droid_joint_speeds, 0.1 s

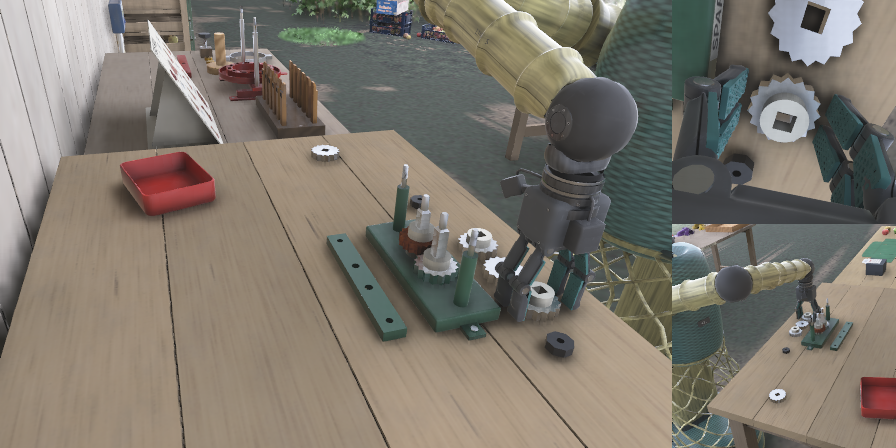R joints 108 -14 81 96 -73 -75 0, 445 399 21, 0 0 -100, -96 -27 0, 69. Torso joints 519. Base. Camera 742 909 418, -6 -86 -50, -100 4 4

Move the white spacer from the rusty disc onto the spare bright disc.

[0.05, 0.04, 0.17, -0.03, 0.06, -0.17, -0.03, 0.38, 0.015, 0.000, 0.000, 0.00]
